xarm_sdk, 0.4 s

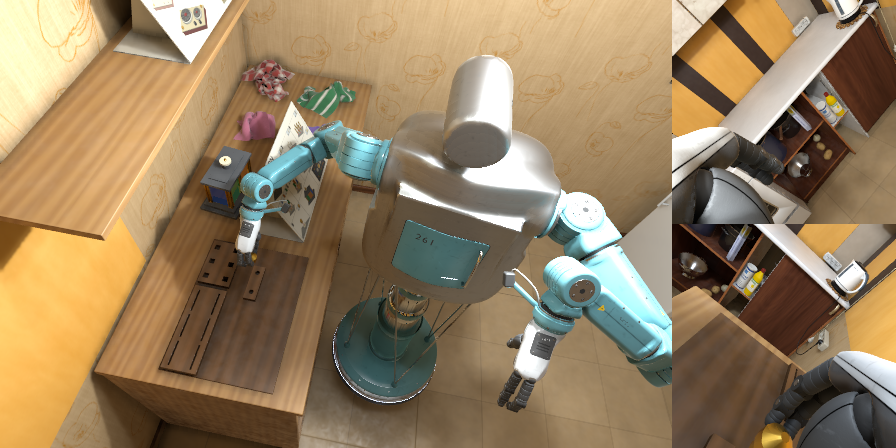R 181 -491 187, 1 0 -100, 100 -1 1, 23, tips 15 26 124, 24 64 125, 7 64 125. L 376 171 473, 0 0 -100, -100 0 0, 96, tips 15 12 123, 21 -106 124, 4 -106 125. Base. Camera 722 -114 1271, -56 -14 -82, -33 94 7
right.set_servo_cartesian([180.9, -490.8, 187.5, 179.7, 0.0, 89.4])
right.set_gripper_position(200)
right.move_thumb(14.6, 26.3, 124.0)
right.move_index(24.4, 63.7, 125.4)
right.move_middle(6.5, 64.0, 124.6)
left.set_servo_cartesian([375.6, 170.9, 473.5, 180.0, -0.1, -90.0])
left.set_gripper_position(850)
left.move_thumb(15.2, 12.0, 123.1)
left.move_index(21.2, -105.7, 124.2)
left.move_middle(4.1, -106.2, 125.3)
base.move(0.0, 0.0, 0.0)

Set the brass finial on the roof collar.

right.set_servo_cartesian([104.3, -550.6, 216.7, 179.7, 0.0, 82.7])
right.set_gripper_position(70)
right.move_thumb(15.9, 41.2, 120.0)
right.move_index(22.8, 55.3, 123.0)
right.move_middle(6.2, 57.3, 121.8)
left.set_servo_cartesian([375.7, 171.2, 473.2, 180.0, 0.0, -90.0])
base.move(-0.2, 0.0, 0.0)
